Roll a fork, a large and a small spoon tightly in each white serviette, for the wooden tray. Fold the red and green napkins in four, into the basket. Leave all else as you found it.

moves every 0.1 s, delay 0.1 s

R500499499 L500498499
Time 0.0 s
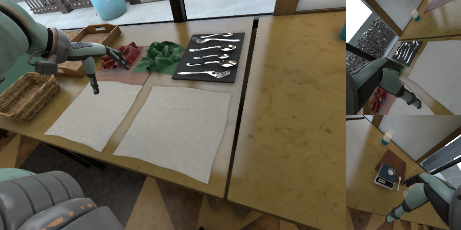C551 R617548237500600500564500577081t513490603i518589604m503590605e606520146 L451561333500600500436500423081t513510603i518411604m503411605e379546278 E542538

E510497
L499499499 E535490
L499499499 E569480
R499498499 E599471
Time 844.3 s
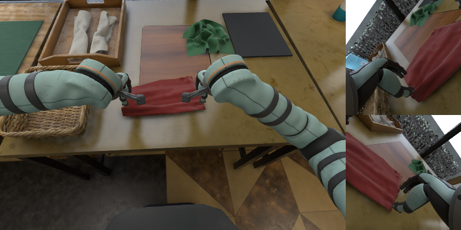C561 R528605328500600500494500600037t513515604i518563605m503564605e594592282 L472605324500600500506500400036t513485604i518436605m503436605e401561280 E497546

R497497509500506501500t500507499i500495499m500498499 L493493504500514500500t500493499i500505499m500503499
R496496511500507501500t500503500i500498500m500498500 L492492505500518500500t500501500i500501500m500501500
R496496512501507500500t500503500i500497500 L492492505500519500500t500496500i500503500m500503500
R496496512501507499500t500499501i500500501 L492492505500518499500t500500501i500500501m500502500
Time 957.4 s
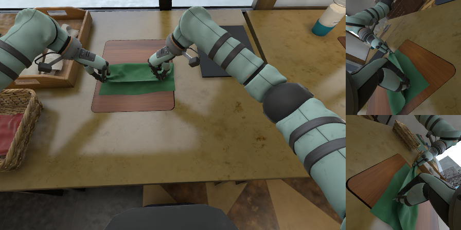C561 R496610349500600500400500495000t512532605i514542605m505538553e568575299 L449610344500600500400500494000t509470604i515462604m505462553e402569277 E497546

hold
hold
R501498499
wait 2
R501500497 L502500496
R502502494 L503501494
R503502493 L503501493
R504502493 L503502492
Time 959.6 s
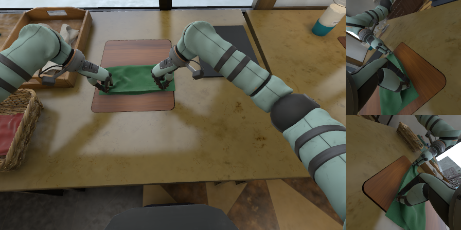C561 R498615341500600500400500495000t512532605i514542605m505538553e575580296 L452614336500600500400500494000t509470604i515462604m505462553e398572272 E497546

Rt501487500i499517500m500500507 L500499498t504511500i498477502
R502499498t501485500i499519500 Lt504513500i498478501m500500505
Rt500489500i499514500m500500504 L499499499m500500502
R503498499i499505500m500499503 L499498499i500495500m500500502
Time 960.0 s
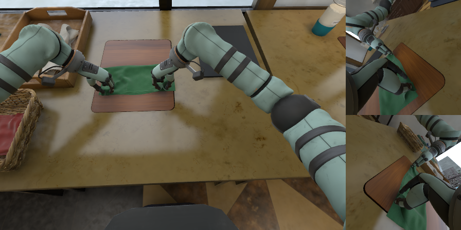C561 R499615341500600500400500495015t513520604i513558605m505537560e575581296 L452615336500600500400500495015t513479604i513442605m505463559e398572272 E497546

Rt500499500 L499498499t500501500i500499500m500500502
R502498499 L499498499
R503498499 L499498499m500500502
L499498499
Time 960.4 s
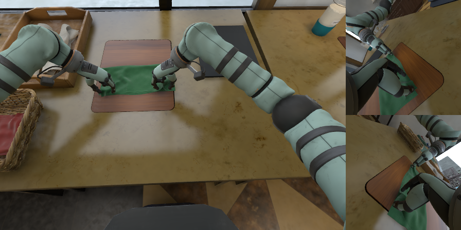C561 R499615341500600500400500495018t513518604i512561605m505536562e576581296 L451615336500600500400500495018t513482604i513439605m505463561e397572271 E497546

R502498499 L499498499
R502498499 L499499498
R502498499 L499499498
R502498499 L499498499
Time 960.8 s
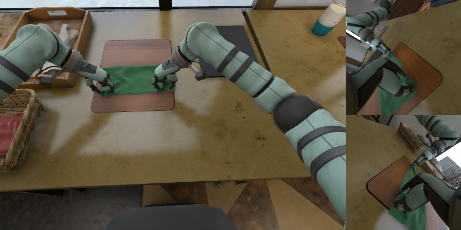C561 R500615341500600500400500495018t513518604i512561605m505536562e576581296 L450615336500600500400500495018t513482604i513439605m505464562e397572271 E497546

L500497499
hold
hold
hold
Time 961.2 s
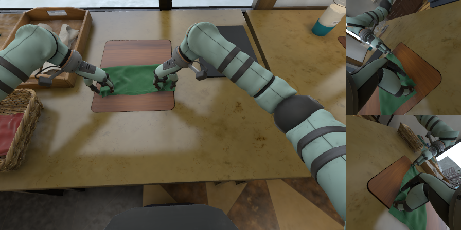C561 R500615341500600500400500495018t513518604i512561605m505536562e576581296 L450615336500600500400500495018t513482604i513439605m505464562e397572271 E497546

R501494499500500499500 L500494499
R501489499 L500489499
R501488498 L500488499
R502489499 L500488499500499500500
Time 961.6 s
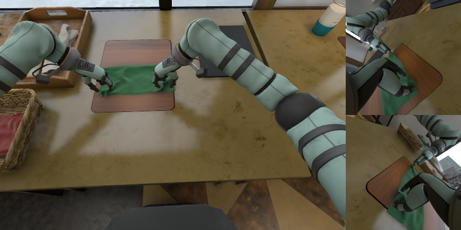C561 R501612341501600500400501495018t513518604i512561605m505536562e577579297 L450612336500600500400500495018t513482604i513439605m505464562e396570271 E497546

R502487501 L500486501
R501484502 L500484502
R500483503 L500484503
R500483503 L500484503
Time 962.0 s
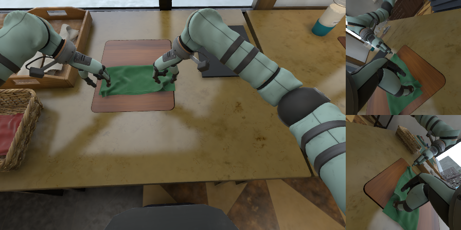C561 R501606342501600500400501495018t513518604i512561605m505536562e577575298 L449606337500600500400500494018t513482604i513439605m505464562e396567272 E497546

R500483502 L501483503
R501485502 L501484502
R501490501 L501490501
hold
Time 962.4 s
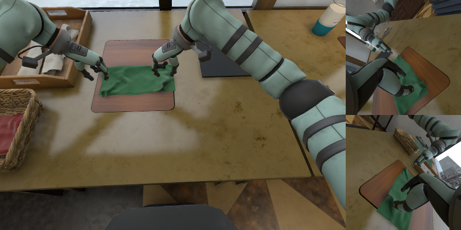C561 R501600344501600500400501495018t513518604i512561605m505536562e576572300 L449600339500600500400500494018t513482604i513439605m505464562e396564274 E497546

R501498499 L501498499
hold
R500500499
R498507498
R497514497
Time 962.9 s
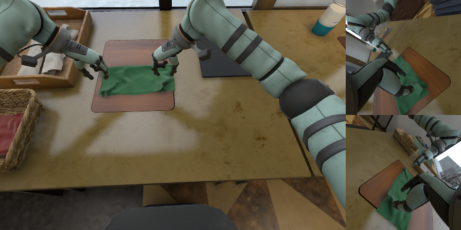C561 R500602344501600500400501495018t513518604i512561605m505536562e576573300 L449600339500600500400500494018t513482604i513439605m505464562e396564274 E497546

R496516497500499501500
R495516497
R496512498
R496508498
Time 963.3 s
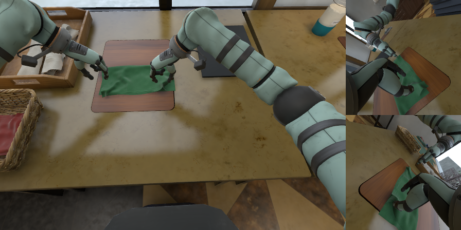C561 R498609343500600500400500494018t513518604i512561605m505536562e574577298 L450600339500600500400500494018t513482604i513439605m505464562e396564274 E497546

R497506499500500500500
R497505499
R497505499
R496506498
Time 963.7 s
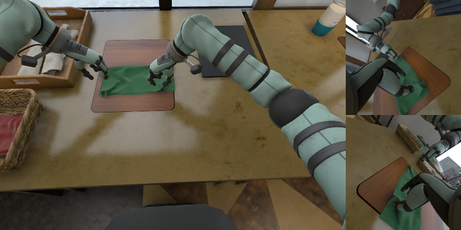C561 R496612343500600499400500494018t513518604i512561605m505536562e572578298 L449600339500600500400500494018t513482604i513439605m505464562e396564274 E497546

R496506498
R497505499
R498505499
R498505498
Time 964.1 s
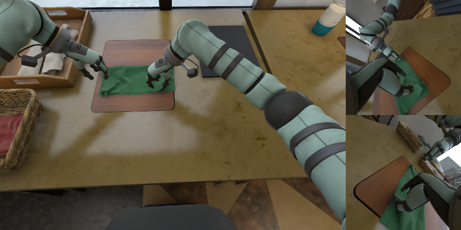C561 R495615343500600499400500494018t513518604i512561605m505536562e570579297 L450600339500600500400500494018t513482604i513439605m505464562e396564274 E497546

R498503498
R500500499
hold
hold
hold
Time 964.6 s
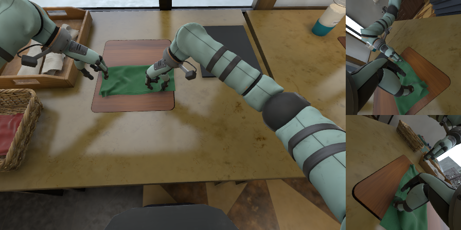C561 R494617343500600500400500494018t513518604i512561605m505536562e570580297 L450600339500600500400500494018t513482604i513439605m505464562e396564274 E497546

R501499499
R501501499
R501501499
R501501499
R500501499
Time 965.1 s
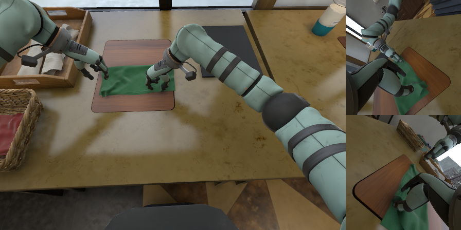C561 R494618343500600500400500494018t513518604i512561605m505536562e569580297 L450600339500600500400500494018t513482604i513439605m505464562e396564274 E497546

R501502499
R501502499
hold
Ri501501500
hold
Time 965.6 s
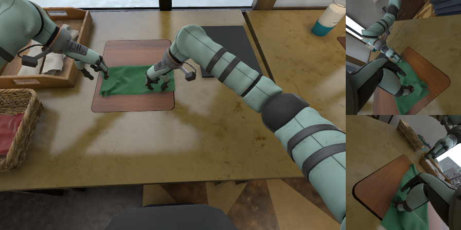C561 R494618343500600500400500494018t513518604i513560605m505536562e569580297 L449600339500600500400500494018t513482604i513439605m505464562e397565274 E497546

Rt500497500i501504500
R502501499t500490500i500511500
R504500499t500483500i500518500 L500498499
R505500499t500481500i500519500
R505500499t500484499i500515499
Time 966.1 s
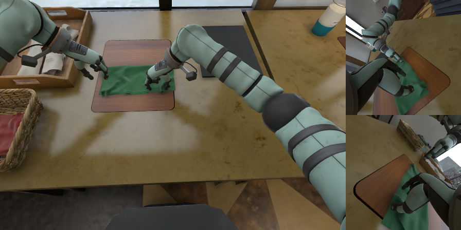C561 R495618343500600500400500494038t513505605i513576605m505536562e570580297 L449600339500600500400500494018t513482604i513439605m505464562e396564274 E497546

R504500499t500489499i500509499
R504500498t500498500i500502500
R505499498t500510501i500491501m500500499
R505500499t501517500i501483501m500500497
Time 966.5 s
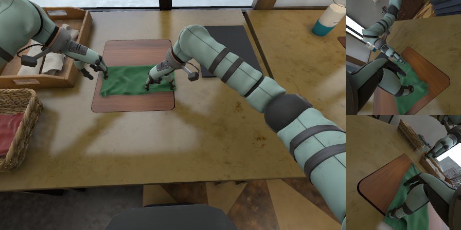C561 R496618343500600500400500494047t512500604i513581605m505536562e571581296 L449600339500600500400500494018t513482604i513439605m505464562e396564274 E497546

R504500499t501518500i500482501
R504501499t501515499i501486500m500500497
Ri500490499m500500497
Rt500505499
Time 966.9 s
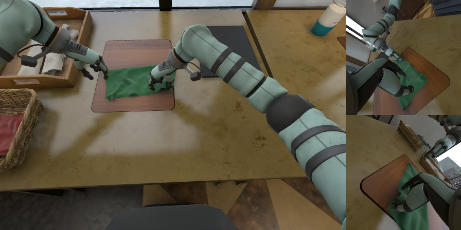C561 R497618343499600500400499494021t513518604i513566605m505536558e572581296 L449600339500600500400500494018t513482604i513439605m505464562e396564274 E497546

Rm500500497
Rt500501500
Ri500498500m500501499
Rm500500501
Rt500499500i500499500m500500503
R502500499t500499501
R502499499t500498501m500500503
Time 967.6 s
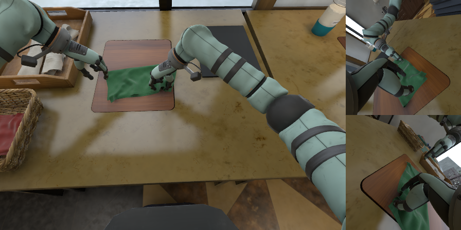C561 R497618343499600500400499494018t513520604i513563605m505537558e572581296 L449600339500600500400500494018t513482604i513439605m505464562e396564274 E497546

R502498500500501499500
R501497499t500499500m500500502
R501496499
R501495499
